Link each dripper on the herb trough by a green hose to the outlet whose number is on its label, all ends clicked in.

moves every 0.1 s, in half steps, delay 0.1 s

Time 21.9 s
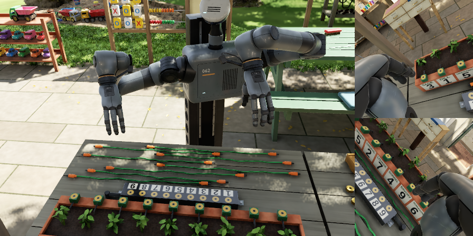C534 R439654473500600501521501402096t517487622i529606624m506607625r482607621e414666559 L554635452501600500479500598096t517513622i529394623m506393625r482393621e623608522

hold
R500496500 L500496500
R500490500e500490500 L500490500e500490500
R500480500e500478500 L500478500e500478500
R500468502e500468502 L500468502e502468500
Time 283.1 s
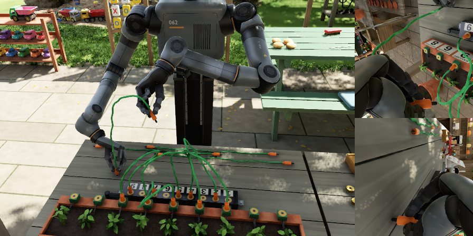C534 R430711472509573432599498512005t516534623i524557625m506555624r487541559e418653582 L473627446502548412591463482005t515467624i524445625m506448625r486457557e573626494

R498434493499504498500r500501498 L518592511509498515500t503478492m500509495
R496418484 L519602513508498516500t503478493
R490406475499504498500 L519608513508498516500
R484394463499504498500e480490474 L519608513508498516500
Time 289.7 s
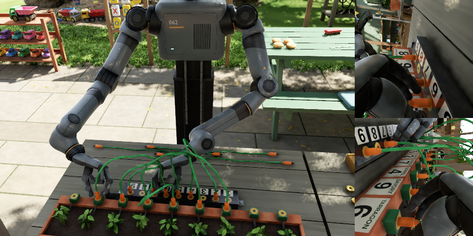C534 R426688420509571430599489501027t517525623i525568624m506568624r487540569e418643535 L480706438479571433598515485027t517475624i525431625m506432624r487460569e581647516

R500490525 L499498506
R498482543r500500498 L501494513r500500499
R497474561 L503488523
R499468580 L506484534
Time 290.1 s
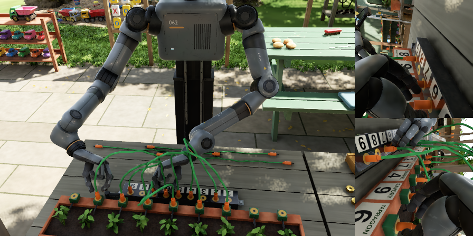C534 R425686425509571430599489501027t517525623i525568624m506568624r487540568e416645541 L480705439479571433598515485026t517474624i525432625m506432625r487459568e581648517

R499462595 L509478548m500501500r500500499
R501458605 L511470556
R499458605 L510466560
R499462595500498500500 L510464558
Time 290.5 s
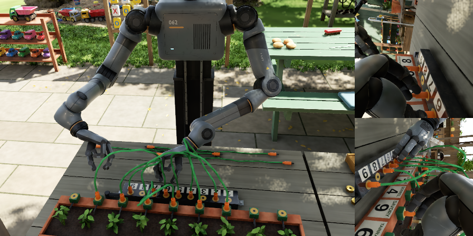C534 R425678445508571430599489501027t517525623i525568624m506568624r487540567e412649562 L481701448479571433598515485026t517475624i525432625m506432625r487459567e587650523

R500470574 L510468550
R502480552 L506478534
R501490529 L503488519
R497498512500500500500
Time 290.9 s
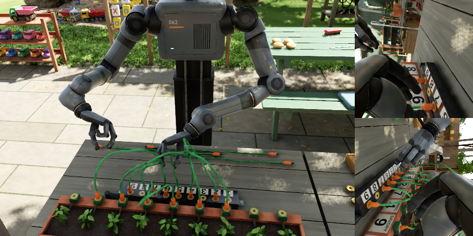C534 R425671461509570429599489501027t517525623i525568624m506568624r487540567e411648578 L483694459479571433598514485026t517474624i525432625m506432625r487459567e592651530

hold
L498500500
hold
Lt500501500i500498500
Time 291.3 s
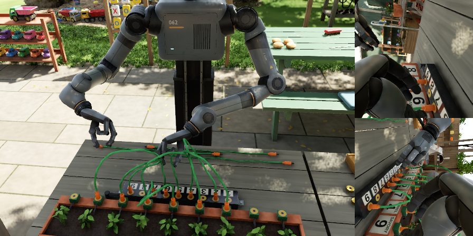C534 R425671463509570429599489501027t517525623i525568624m506568624r487540567e411648579 L483693460479571433598515485026t517474624i525432625m506432625r487459567e593652531

Lt500509501i501489502m500508494
Lt500523501i502476502m500519478
Lt500532499i503470499m500521464
Lt500529497i502475497m500513462
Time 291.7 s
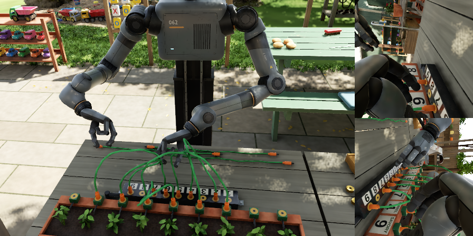C534 R425671463509570430599489501027t517525623i525568624m506568624r487540567e411648579 L483693460479571433598515485036t517484625i527420627m506442616r487459567e593652531

Lm500505474
Lm500501488
Lm500501495
hold
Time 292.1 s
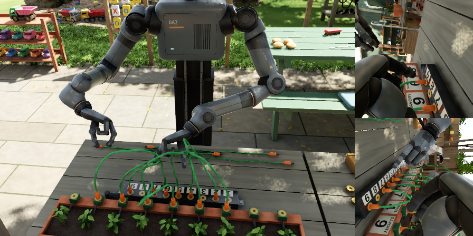C534 R425671463509570429599489501027t517525623i525568624m506568624r487540567e411648579 L483693460479571433598515485070t517512622i529395624m506455577r487459567e593652531

hold
hold
R504502507501498502500t500499500i500502500m500502500 L539502508507486504500t500497501i499508501
R507504514501496506500 L581504514513472507500t500492501i499513501
R509506521502494509500 L609506519516464510500t500490501i499514499
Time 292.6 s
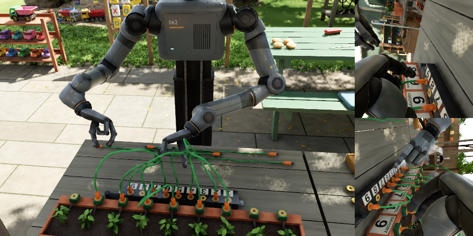C534 R425671463509571430599489502027t517525623i526569624m506568624r487540567e411648580 L486693461481572434598516489069t517512622i529397624m506456575r487459567e594652533

R510506525502494509500 L615504520516462510500t500489500i499512493
R511508523502494507500 L617504519518460511500t500490497i499513486e529500610
R509510521502494507500 L617506519518458511500t500488490i499511486e523494609
R507510520502494507500 L617506519518458511500t500487485i499510491e519486599
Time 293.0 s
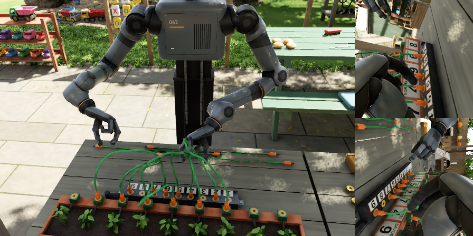C534 R427673468508572431600495506029t517524623i526570624m506570624r487540567e410647583 L510694465492579440596523518045t517498623i527417618m506456575r487459567e603653555

R509508521502494509500 L619504519518460511500t500489487i499510497e517480591
R511508521502494509500 L619504519518460511500t500490493i499505499e512478583
R509508523502494509500 L619506519518458509500t500490498i499505500e510476577
R509508523502494507500 L617506517518458509500t500495500i499504500e508474568
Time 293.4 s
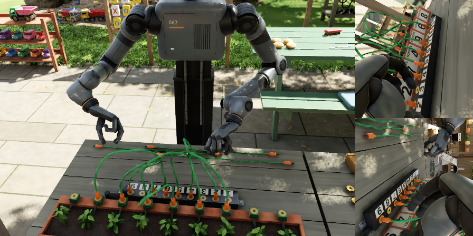C534 R429675472506573432599501510029t517524623i526570624m506570624r487540567e410646586 L535695469501587450584526548024t517483608i526429609m506456575r487459567e607648574

R509508521502494507500 L617504517516460510500e507472562
R509508521502494509500 L619504517518460511500t500499500e507470555
R509508521502494509500 L619506517518460511500t500498500i500501500e507472547
R509508521502494509500 L619506517518460511500t500497500e507472539
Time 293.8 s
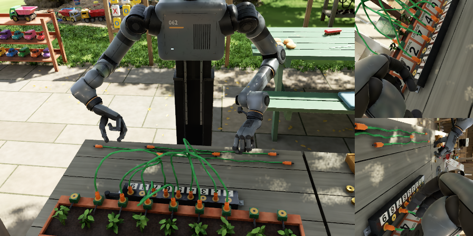C534 R431677477505575434599507515029t517524623i526570624m506570624r487540567e409645590 L560697474507593464563524573016t517478608i526433609m506456575r487459567e609642587

R509508521502494507500 L619506519518460511500t500499499i500502499e509474531
R509510523502494507500 L619504519518458509500t501495498i500506498m500500498r500500498e510474525
R509510523502494509500 L617504519518458509500t500499500i500501500m500500499r500501500e512476517
R509508521502494509500 L613506519518460511500t501495499i500503499m500500498r500500499e509480513
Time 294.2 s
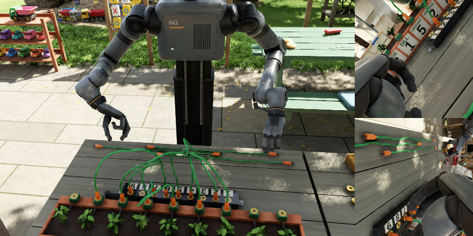C534 R433678482504576435597512519029t517524623i526570624m506570624r487540567e409644593 L586698478508597479537517591012t517474607i526436608m506456575r487459566e612636594

R509508521502494507500 L604512521518462511500t499501501i500497502m500500501r500500501e504486509
R510508519502494507500 L581518524517464508500i500497501e496498509
R508508518502494507500 L555522526515468508500
R505504514501496504500 L529520524511476507500t500501500
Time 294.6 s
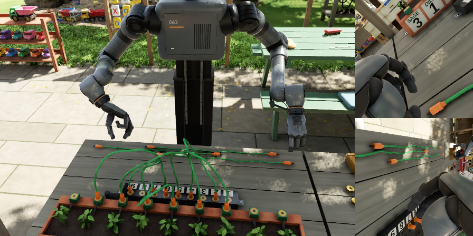C534 R435680487502577436595518524029t517524623i526570624m506570624r487540567e409642596 L607700483504600493509506599011t517473607i526435609m506456575r487460566e613632597

R502502509501498502500 L510516517507484504500
L502510509
hold
hold
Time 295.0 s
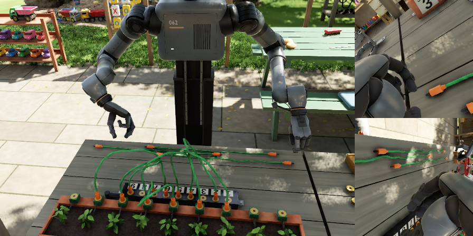C534 R435681489501577437595519526029t517524623i526570624m506570624r487540567e408641597 L611704487500600500496500600012t517474608i526434609m506456575r487460567e611634598

hold
L487520486
L474542471
L471552466500502500500
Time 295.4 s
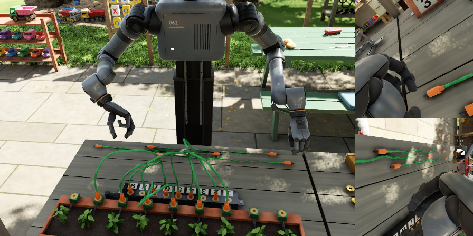C534 R435681489501578437595519526029t517524623i526570624m506570624r487540567e408641597 L609707485500600500496500600012t517474607i526434609m506456575r487460567e610636597

L476552471
L483546484
L490540491
L497528497
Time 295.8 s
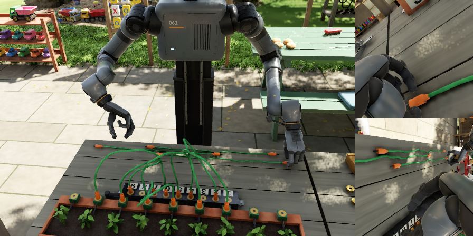C534 R435681489501578437595519526029t517524623i526570624m506570624r487540567e408641597 L605717480501600500497500600012t517474607i526434609m506456575r487460567e606643590

L498518500
hold
hold
Lt500498501i500502501
Lt500495500i499504500
